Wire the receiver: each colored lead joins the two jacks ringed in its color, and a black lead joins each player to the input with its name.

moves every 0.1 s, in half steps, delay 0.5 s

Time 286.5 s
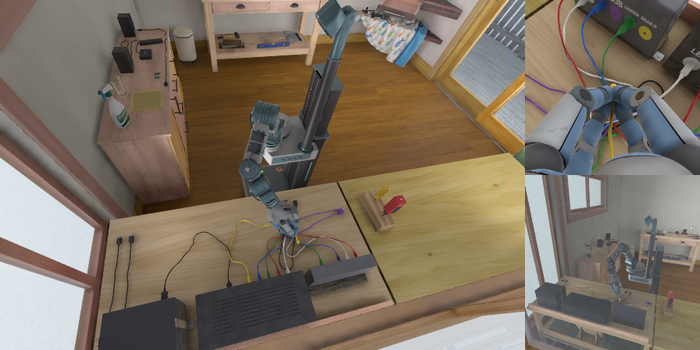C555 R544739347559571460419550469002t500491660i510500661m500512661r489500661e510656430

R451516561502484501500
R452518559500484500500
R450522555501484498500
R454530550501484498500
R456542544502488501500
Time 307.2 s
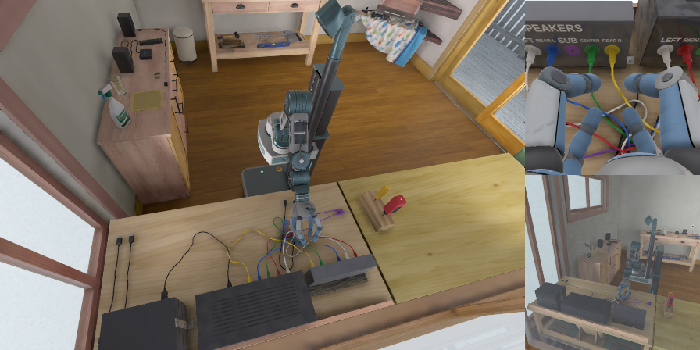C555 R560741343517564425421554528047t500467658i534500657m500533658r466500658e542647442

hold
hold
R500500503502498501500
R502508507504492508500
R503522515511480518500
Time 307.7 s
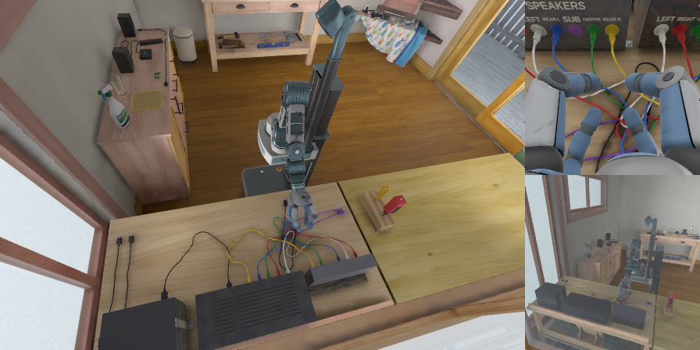C555 R558741351517564425421554528048t500466658i534500657m500533658r466500658e541645448

R504536528519466532500
R502546544526450542500e482504491
R498550559532436550500e474504491
R491550574537426554500e472504491
R487542586538418552500e473504492
R481532594540416546500e475504496
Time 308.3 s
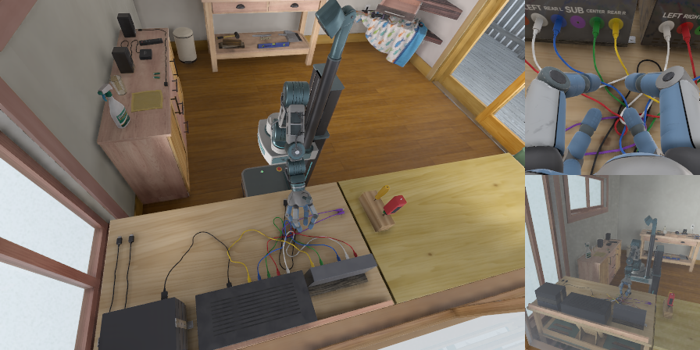C555 R559744354518570431414545523048t500466658i534500657m500533658r466500658e540646447

R476522595541420539500e477506497
R475512589539426532500e481506498
R476502575532438524500e487504500
R482498557525454517500e490504500
R489498534517472508500
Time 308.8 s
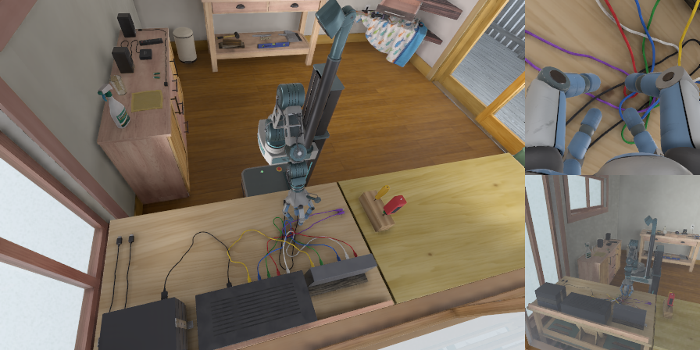C555 R557757373514593466405503469048t500466658i534500657m500533658r466500658e534647445

R495498514
hold
R500500500502500501500
hold
hold
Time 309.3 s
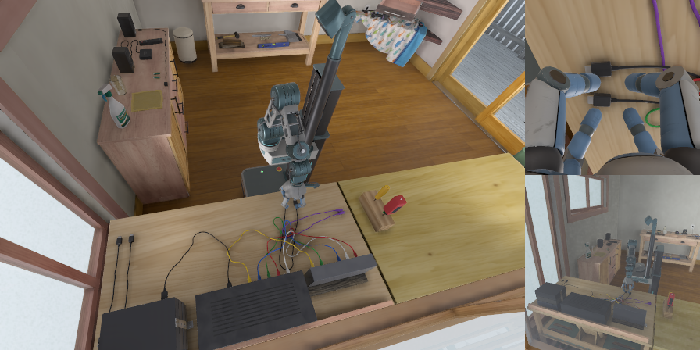C555 R551759393501600498435499424048t500466658i534500657m500533658r466500658e530648446

R514504501500502500500
R530512500
R542522502
R540530500500502500500
R524534501
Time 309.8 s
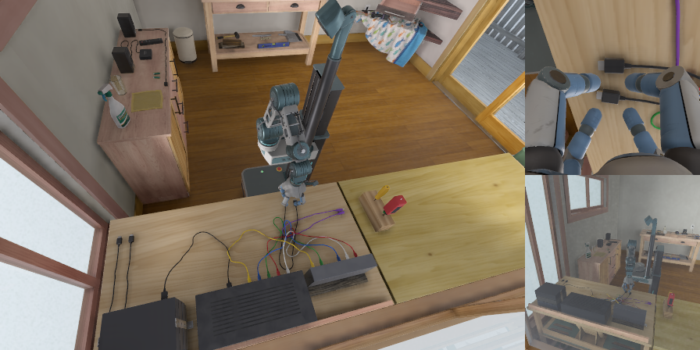C555 R550759394500600500438500422048t500466658i534500657m500533658r466500658e530648445

R510532500t500507500i494500500m500493500r506500500
R502520501t500512500i488500500m500489500r512500500
R500508500t500506500i491500500m500495500r509500500
Rt500504498i494500498m500493498r506500498
Rt500505498i494500498m500491497r507500497
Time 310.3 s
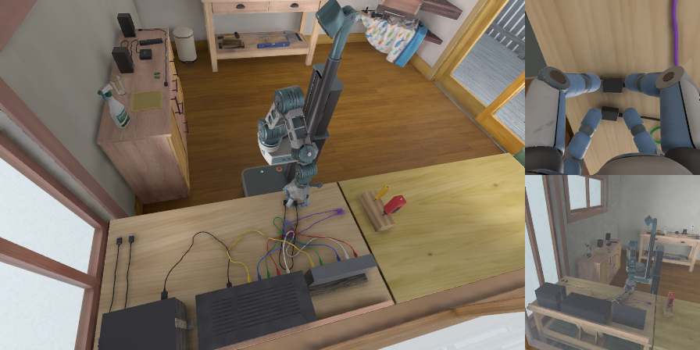C555 R558764394500600501436500423048t500466658i534500657m500533658r466500658e536650441

Ri495500498
Rm500494498
hold
hold
R504488505500506500500
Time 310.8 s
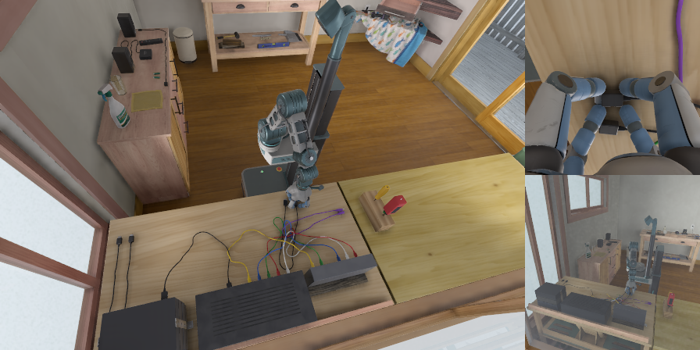C555 R559767394500600500436500423032t500475657i525500657m500526657r475500657e537651439

R513472510500512500500
R525472519500522500500
R536482525500532500500
R541492526500538500500
R541494526500538500500
R542496524500538500500
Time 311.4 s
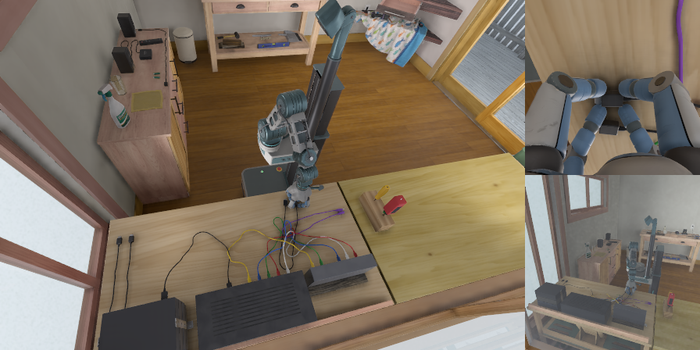C555 R559766394500600500434500425029t500476657i524500657m500524657r475500657e537650441

R543498523500538500500
R542500517500538500500
R543502513500538500500
R544504506501538498500
R546506502501538498500
